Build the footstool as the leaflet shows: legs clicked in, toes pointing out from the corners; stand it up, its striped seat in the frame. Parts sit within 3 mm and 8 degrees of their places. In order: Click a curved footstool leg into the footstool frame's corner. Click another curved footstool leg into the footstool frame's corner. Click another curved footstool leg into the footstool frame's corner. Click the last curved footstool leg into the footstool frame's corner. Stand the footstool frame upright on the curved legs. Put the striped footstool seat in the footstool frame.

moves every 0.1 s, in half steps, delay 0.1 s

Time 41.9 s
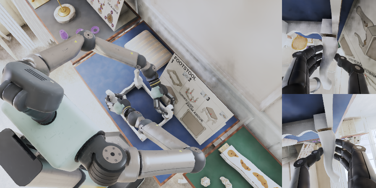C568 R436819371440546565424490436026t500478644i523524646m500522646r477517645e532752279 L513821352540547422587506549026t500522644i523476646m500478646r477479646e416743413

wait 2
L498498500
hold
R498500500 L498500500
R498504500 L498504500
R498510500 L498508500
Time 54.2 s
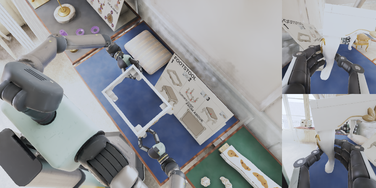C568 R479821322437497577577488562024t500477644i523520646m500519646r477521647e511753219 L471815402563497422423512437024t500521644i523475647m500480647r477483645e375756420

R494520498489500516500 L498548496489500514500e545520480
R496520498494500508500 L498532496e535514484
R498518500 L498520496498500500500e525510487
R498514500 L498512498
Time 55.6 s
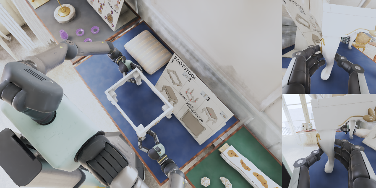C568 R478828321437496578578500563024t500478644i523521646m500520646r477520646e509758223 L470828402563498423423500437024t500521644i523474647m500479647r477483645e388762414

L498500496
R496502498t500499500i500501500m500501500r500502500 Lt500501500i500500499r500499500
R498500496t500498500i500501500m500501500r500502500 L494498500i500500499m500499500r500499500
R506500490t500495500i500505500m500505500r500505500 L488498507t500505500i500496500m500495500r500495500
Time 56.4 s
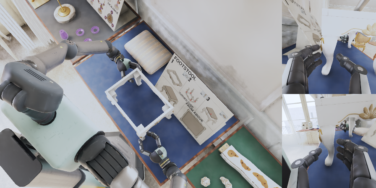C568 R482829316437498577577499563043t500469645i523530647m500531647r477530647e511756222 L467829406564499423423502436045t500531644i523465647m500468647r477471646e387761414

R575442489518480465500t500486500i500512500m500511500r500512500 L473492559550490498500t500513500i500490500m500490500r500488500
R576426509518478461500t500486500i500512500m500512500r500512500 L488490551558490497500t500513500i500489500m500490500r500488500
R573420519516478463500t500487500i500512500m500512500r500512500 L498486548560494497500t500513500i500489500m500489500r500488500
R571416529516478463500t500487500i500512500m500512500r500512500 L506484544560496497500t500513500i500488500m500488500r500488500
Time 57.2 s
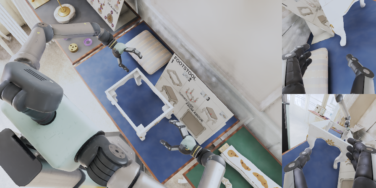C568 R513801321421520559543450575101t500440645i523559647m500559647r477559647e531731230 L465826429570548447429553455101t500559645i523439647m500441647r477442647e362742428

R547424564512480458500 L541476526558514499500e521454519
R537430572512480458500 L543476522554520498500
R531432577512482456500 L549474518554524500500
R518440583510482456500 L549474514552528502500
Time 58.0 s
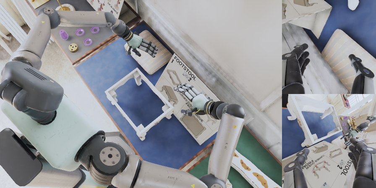C568 R527775354434561544479429567110t500436645i523563647m500563647r477563647e542721253 L485816438556579478428561534110t500565645i523436647m500437647r477437647e378724434

R466490593506488450500 L530482497536532510500
R456498592506488450500 L518488497526526507500
R450508586504490450500 L504496498516516505500
R447514576504492452500
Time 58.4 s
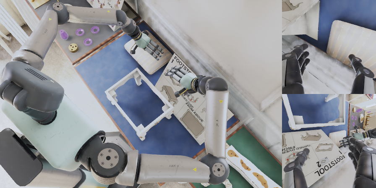C568 R521773375456579541447439559110t500436645i523563647m500563647r477563647e544719271 L492813439547588487437543565110t500565645i523436647m500437647r477437647e390717433

R449516562504494456500
R466512535504496466500 L498496498500500500500
R481506513503498478500
R494500502502500490500
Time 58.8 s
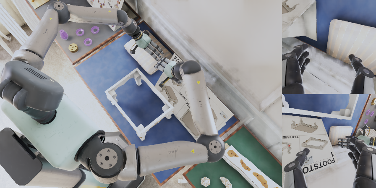C568 R512777388480589542427458554110t500436645i523563647m500563647r477563647e543718286 L492813439546588489439540568110t500565645i523436647m500437647r477437647e391716433

hold
hold
hold
B500501500
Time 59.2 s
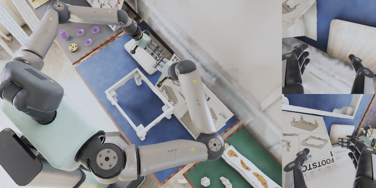C568 R511777389484589543425461554110t500436645i523563647m500563647r477563647e543718287 L492813439546588489439540568110t500565645i523436647m500437647r477437647e392716433

B499507497
B496520491
B494534484
B492546479
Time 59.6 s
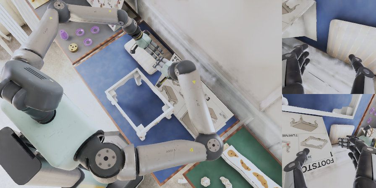C568 R510777389484589543426460555110t500436645i523563647m500563647r477563647e540718287 L492813439545589488439540569110t500565645i523436647m500437647r477437647e390716435

L488498505 B491554476
B491557475
B491559474
B492554475
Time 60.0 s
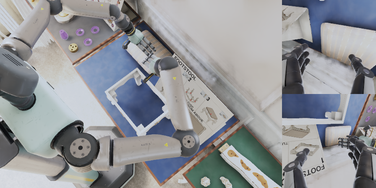C568 R496777394488589544430461560110t500436645i523563647m500563647r477563647e519718290 L481813446545588485445541573110t500565645i523436647m500437647r477437647e380716448

B492548478
B494538483
B496524489
B498510495
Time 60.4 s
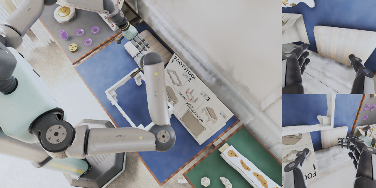C568 R484777400491589545434461564110t500436645i523563647m500563647r477563647e501718294 L473813452544588482450541576110t500565645i523436647m500437647r477437647e373716461

hold
hold
hold
hold
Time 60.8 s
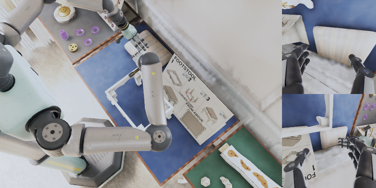C568 R484777399491589545435460565110t500436645i523563647m500563647r477563647e499718294 L473813452543588482450540577110t500565645i523436647m500437647r477437647e372716462

hold
hold
hold
hold
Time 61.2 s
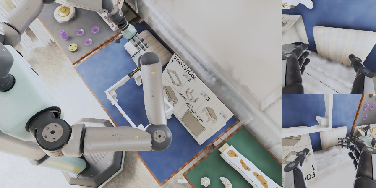C568 R483777400491589545435461565110t500436645i523563647m500563647r477563647e499718295 L472813453543588482450541577110t500565645i523436647m500437647r477437647e372716462

R494502510498500504500 L497494514
R485506529496500506500 L492492536
R477518561496498508500 L485492571
R476532587496498510500 L482498597
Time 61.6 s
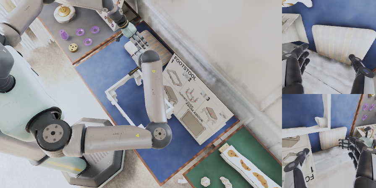C568 R483777402489589544436460565110t500436645i523563647m500563647r477563647e498718299 L472812455543588482450540577110t500565645i523436647m500437647r477437647e371716462

R487550602496498508500 L484526591
R507562602498500504500 L487556567502500500500
R532574588 L492552534
R551582570504500496500 L498530508
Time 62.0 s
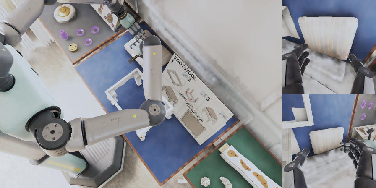C568 R480788424483590540437459566110t500436645i523563647m500563647r477563647e493722320 L468818475543588481450540577110t500565645i523436647m500437647r477437647e373719461

R566586549506502490500 L498510496
R571592533509502488500 L496502494
R559596517509502488500
R542592506506502490500
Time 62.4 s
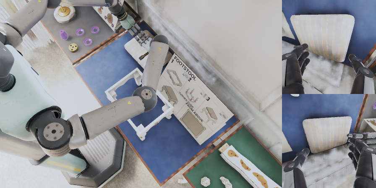C568 R493807437487589543436459565110t500436645i523563647m500563647r477563647e485728334 L468822476543588482450540577110t500565645i523436647m500437647r477437647e375722460

R524566499
R508534496
R500514494
hold
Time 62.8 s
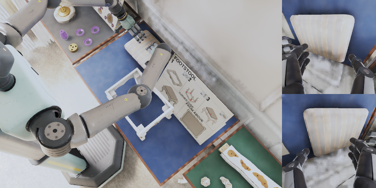C568 R499821439490589545435460564110t500436645i523563647m500563647r477563647e480734339 L468822476543589482450540577110t500565645i523436647m500437647r477437647e374722460

hold
hold
hold
hold
R496496494
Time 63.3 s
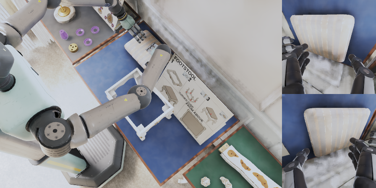C568 R499822439491588546435460564110t500436645i523563647m500563647r477563647e480734338 L468822476543589482450540577110t500565645i523436647m500437647r477437647e375722460

hold
hold
hold
R496504496 L498504498
R496510496 L498510498
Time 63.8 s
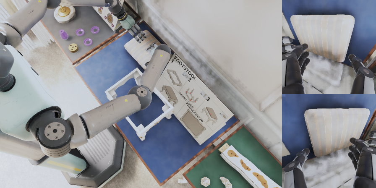C568 R499822439491588546435460564110t500436645i523563647m500563647r477563647e481734338 L468822476543589482450540577110t500565645i523436647m500437647r477437647e375722460

R496520496500498498500 L498520496
R494526496 L496530496
R492532498 L496540496
R494532500 L498540496500500500500
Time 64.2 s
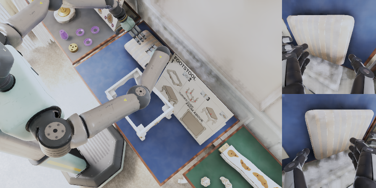C568 R498827438491589545434460564110t500436645i523563647m500563647r477563647e479736339 L468827476543589482450540577110t500565645i523436647m500437647r477437647e376725459

R492528502 L500534492
R490518504 L505524488
R488508507 L507514484
R486502509 L509506482
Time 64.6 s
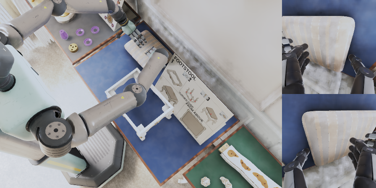C568 R497833440491588546434460564110t500436645i523563647m500563647r477563647e475739343 L469835475543588482450540577110t500565645i523436647m500437647r477437647e379730455

R486498507 L509500484
R486496507502498500500t500502500 L509498482
R488498507 L509498484t500496501
R488498505t500507502 L507498486t500494501
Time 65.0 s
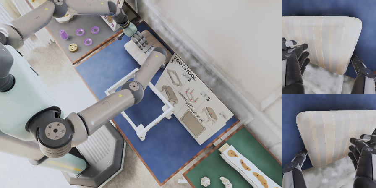C568 R495834442492589545434461564115t500430644i523563647m500563647r477563647e472739346 L470836473543589483450539577115t500569644i523436647m500437647r477437647e380731454

Rt500509502 Lt500492502
Rt500511503 L505498488t500490502
Rt500512503 Lt500489503
Rt500514504 Lt500488503
R490496504t500515504 Lt500486503
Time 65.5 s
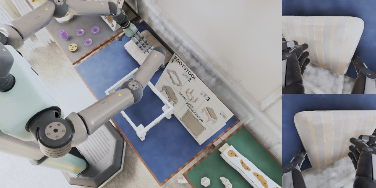C568 R495834442492589545433462564117t500429643i523563647m500563647r477563647e472739346 L471836473542589483450539577116t500571643i523436647m500437647r477437647e381731454

R488496505t500516504 L507498484t500485503
R484494509t500516504 L509496482t500484503
R484486509t500517504 L509488482t500483503
R484474509t500519504 L509474482t500482504
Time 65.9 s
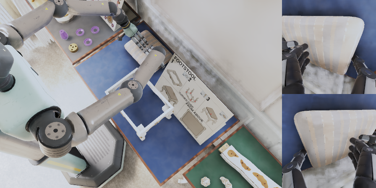C568 R495834442492589545434462565116t500429643i523563647m500563647r477563647e471739347 L471836473542589484449538577116t500571643i523436647m500437647r477437647e381731454

R484450507t500521504 L509450482t500480504e497470512
R482426505t500522504 L507428480t500479504
R476406503t500523504e537460476 L501408478t500478504
R470396499t500524504 L497396474496504496500t500477504
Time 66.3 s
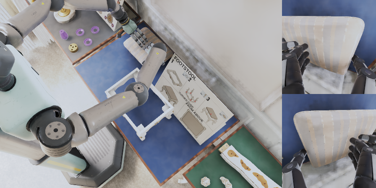C568 R495823442493589545434462565116t500429643i523563647m500563647r477563647e477736342 L470826472542589484449538577116t500571643i523436647m500437647r477437647e378725458

R466396492t500525504 L493394468t500475504
R466396488t500526504 L492396460t500474504
R467398480t500527504 L492398452t500473504
R465400472t500528504 L493400442t500472504e473448511
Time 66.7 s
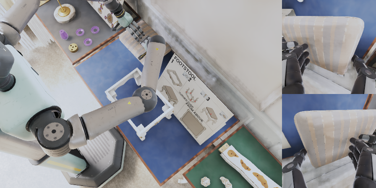C568 R491802438493589544434463565115t500430644i523563647m500563647r477563647e486727333 L466805469542589484449538577116t500570643i523436647m500437647r477437647e368712464

R464406462t500529504 L493406432t500471504
R466408454t500529503 L493408424t500470504
R466418446t500531503 L494418416t500469504
R469422441t500531503 L496424410t500468504
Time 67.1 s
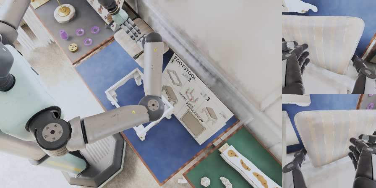C568 R487784427493589544434463565114t500431644i523563647m500563647r477563647e493720322 L462786458542589484449538577115t500570643i523436647m500437647r477437647e360702467

R469432433t500532503e521476437 L498430400t500467504
R471442429e519468429 L501440396t500466504
R473450423t500533503e516468421 L501448388t500465503
R474456417e512476418 L503456384t500464503
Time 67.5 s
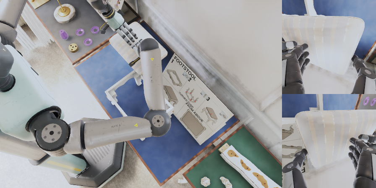C568 R484772409494590544434463565114t500431644i523563647m500563647r477563647e498714306 L460774441542589484449538577115t500570644i523436647m500437647r477437647e357696467

R476466415t500534503e506486412 L505464380t500463503e533484489
R478476413t500535503e500482408 L505472378t500463503
R480480413t500536503e494480404 L507478378496504496500t500463503
R478492413t500537502e486496403 L507490378t500462503
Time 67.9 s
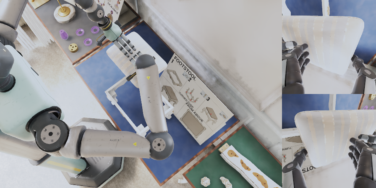C568 R483766387493590544434463565114t500431644i523563647m500563647r477563647e499708286 L458769419542590484449537577115t500569644i523436647m500437647r477437647e362692465

R482498413 L511496378494504496500t500461503
R484506415t500538502 L511502378
R486514417t500538502 L511510380
R486522417 L513518382t500461503
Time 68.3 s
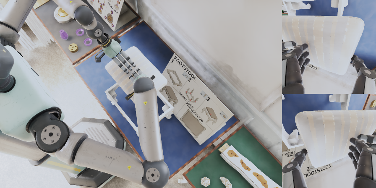C568 R483768366493590544434463565114t500432644i523563647m500563647r477563647e495707264 L459770398541590485448536578115t500569644i523436647m500437647r477437647e375691460

R486532421t500538502 L513528384t500461502e576520455
R485542429 L513538392
R486552455 L514546421t500460502
R485554485t500539501 L512550449
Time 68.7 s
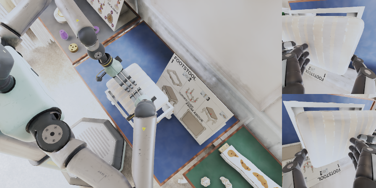C568 R484776346493590544434463565114t500432644i523563647m500563647r477563647e484709243 L460779378541590485449536578114t500569644i523436647m500437647r477437647e391694451

R484540507 L509536470
R481524515 L509518480
Rt500539501 L509504480t500460501i500501499
hold
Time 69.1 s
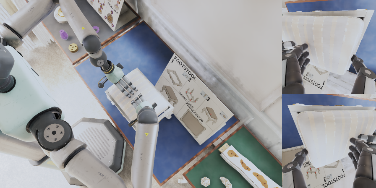C568 R484785344493590543434463565112t500433644i523563647m500563647r477563647e482710239 L460787376541590485449536578114t500569644i523436647m500437647r477437647e394701449

R481496515
Rt500538501
Rt500537501
hold
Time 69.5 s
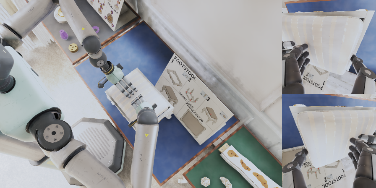C568 R485785343493590544434463566112t500433644i523563647m500563647r477563647e481710239 L460787376541590485449536578113t500567644i523437646m500437647r477437647e395701448

hold
R485502519508496500500t500536502 L511498484494502492500t500462501
R489508522508494498500 L510504490495502488500
R487508519508494498500 L508508490495500488500t500463501
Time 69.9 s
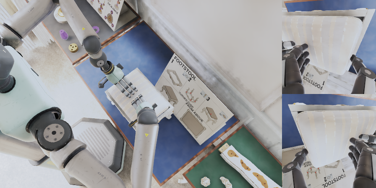C568 R485785344494590544434464565112t500433644i523563647m500563647r477563647e482710239 L460788376541590485449536578112t500567644i523437646m500437647r477437647e394702449

R483506517508496498500t500535502 L507506486495500488500
R479504515 L505502484t500465502
R479502515506496502500t500534502 L505498484t500466502
R479500515 L505494482t500467502
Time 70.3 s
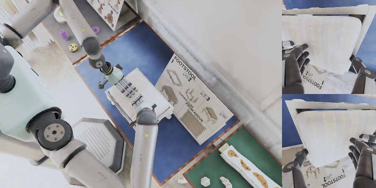C568 R485788344496589545432465564112t500434644i523563647m500563647r477563647e481711238 L460791377546588486450538578110t500565644i523437646m500437647r477437647e393705450

R477498517 L503492484t500468502
R477498517t500533503 L503492484
R477500515 L505492482494502496500t500469503
R481502515506496506500 L507494482494502498500t500470503
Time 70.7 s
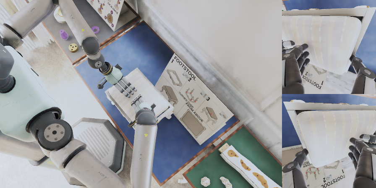C568 R484788345497589545432465564112t500433644i523563647m500563647r477563647e482711239 L459791377546588486450538578110t500565644i523437646m500437647r477437647e392705451

R485502515508496508500t500533503 L509494482496502500500e510498492
R485502515506496510500 L509496482494502502500t500470503e512494493
R485502515t500532503 L509496482t500470503e504500496
R485500515506498508500 L509496484492502500500e504506498
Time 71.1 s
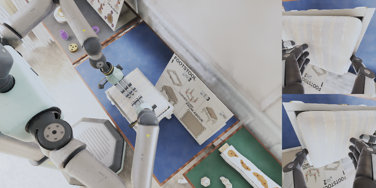C568 R485790344493589545433463564112t500433645i523563647m500563647r477563647e482711239 L459792377542590486449536578112t500567645i523437646m500437647r477437647e394703449

R485498515 Le504510500
hold
R483496515504496504500 L507496484
hold
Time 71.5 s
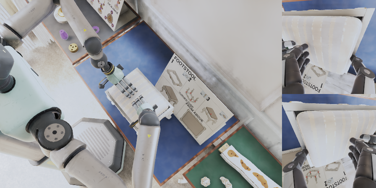C568 R485790345492589545434461564112t500434645i523563647m500563647r477563647e482712239 L459792377541590486449536578112t500567645i523437646m500437647r477437647e394703449

hold
R485496513 L509496482494502496500
R485496511508496504500 L509494480496502496500
R485496511 L509494480
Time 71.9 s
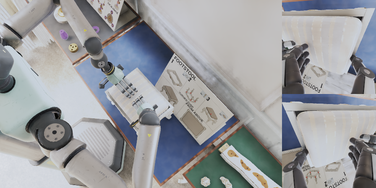C568 R485790344492589545434461564112t500434645i523563647m500563647r477563647e482712239 L459792377540591486449535578112t500567645i523437646m500437647r477437647e395703448

R485496511 L511492480
R485496511 L511492480
L509494482
L507496482492500494500
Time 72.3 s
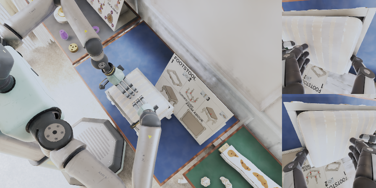C568 R485790344491589546434461564111t500434645i523563647m500563647r477563647e481712238 L460792377540591487449534579113t500567645i523437646m500437647r477437647e396703448

R483496513504496502500
R483496515 L507500484490502494500t500468503
R483496515504496502500
R483496515 L507502484
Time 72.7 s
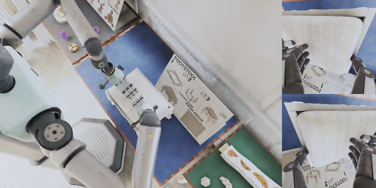C568 R485791344492589545434461564111t500434645i523563647m500563647r477563647e482712239 L460792377541590486449535578113t500567645i523437646m500437647r477437647e395703448

hold
Lt500468503
Lt500467503
L507500484
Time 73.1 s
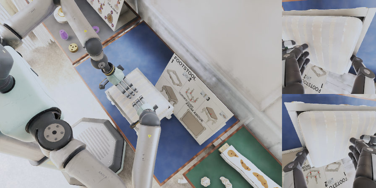C568 R485791344492589545433462564111t500434645i523563647m500563647r477563647e482712239 L460792377541590486448535578113t500567645i523437646m500437647r477437647e395703448

R485496513 L505498486
R490498510 L502496490
R494498502 L496494496t500468502
R498498496t500529502 L492494500
R500498496504498502500 L492492502
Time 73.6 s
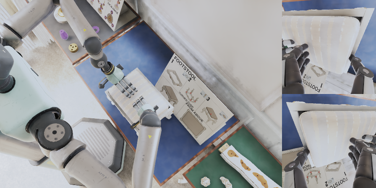C568 R486791343492589545433462564107t500438646i523563647m500563647r477563647e481712238 L459792378541590485449536578108t500562646i523437646m500437647r477437647e394703449

R500498496t500522501 L494492502t500476501
R498496496t500516501 L494494502t500481500
R498494496t500512500 L494492500t500485500
R498484498t500508500 L494482500t500489500
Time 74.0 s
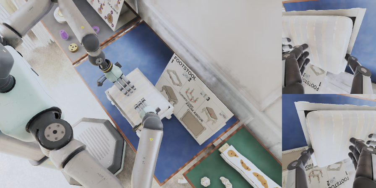C568 R488791341491589545433461563096t500449648i523563647m500563647r477563647e480711236 L457791380542589484449538577097t500552647i523437646m500437647r477437647e390704452

R498468494t500503500 L494468500498498500500t500493500
R493438476506500504500t500499500 L486442495496490510500t500497500
R488416453510502508500t500495499 L470422489493484524500t500502500e511436484
R479410423509502512500t500487498 L445422486486482533500t500509500e496440494
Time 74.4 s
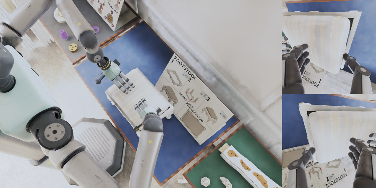C568 R488784339489587547434458562093t500452648i523563647m500563647r477563647e476708232 L455785380540590483446538575092t500547647i523437646m500437647r477437647e389700453

R474418405507500514500t500486498 L420430490480484537500t500515499e471462513
R488438413493500514500t500488498 L411442520477498525500t500515498e426486543
R509462434479498513500 L420454548478514509500e389504565
R519482471476496509500t500496499 L444472552480518499500e400512550
